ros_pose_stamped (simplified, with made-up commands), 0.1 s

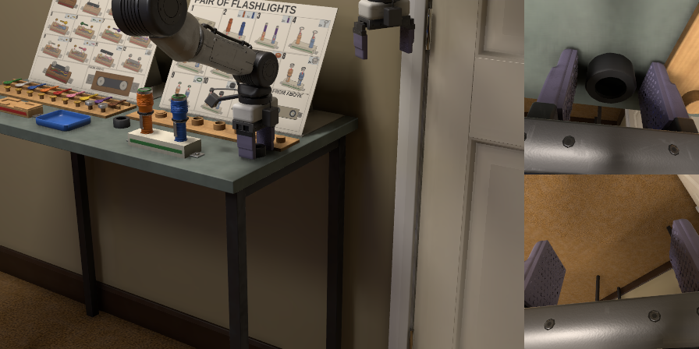R 104 -251 207, 0 -3 -100, 4 -100 3, 94. L 122 28 15, 0 0 -100, 60 -80 0, 55. Base. Camera -1505 541 609, 89 -29 -36, -31 -95 -1
right_pose: {position: {x: 0.1038, y: -0.2508, z: 0.2065}, orientation: {x: 1.000, y: 0.019, z: 0.000, w: 0.017}}
right_gripper: {position: 0.0940}
left_pose: {position: {x: 0.1220, y: 0.0276, z: 0.0151}, orientation: {x: 0.948, y: 0.318, z: 0.002, w: 0.001}}
left_gripper: {position: 0.0553}
base: {forward: 0.0000, left: 0.0000, turn_left: 0.000}

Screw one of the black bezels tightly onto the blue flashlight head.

right_pose: {position: {x: 0.1038, y: -0.2508, z: 0.2066}, orientation: {x: 1.000, y: 0.019, z: 0.000, w: 0.017}}
left_pose: {position: {x: 0.1224, y: 0.0272, z: 0.0152}, orientation: {x: 0.948, y: 0.318, z: 0.002, w: 0.001}}
left_gripper: {position: 0.0153}
base: {forward: -0.0001, left: 0.0000, turn_left: 0.000}
